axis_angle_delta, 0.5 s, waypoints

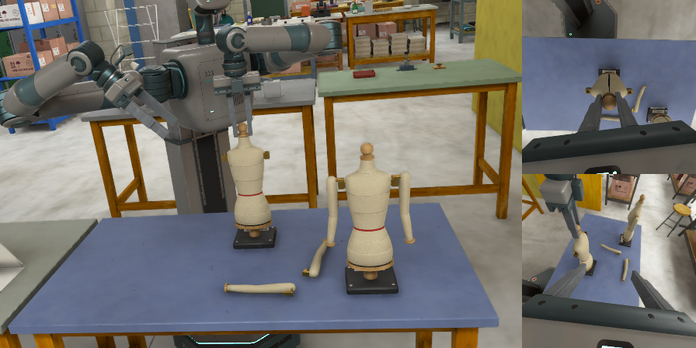R 453 -408 430, 43 51 -74, 77 -64 0, 108. L 461 -181 356, 0 0 -100, 58 81 0, 31. Base. Camera 1615 -989 759, -75 56 -36, 62 77 -10

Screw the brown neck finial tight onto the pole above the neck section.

right position: 0.0 0.0 0.0; rotation: 0.06 -0.69 0.72 0.1
left position: 0.0 0.1 -0.8; rotation: 0.00 0.00 -1.00 23.2; gripper: 0.0
base: 0.0 0.0 0.0
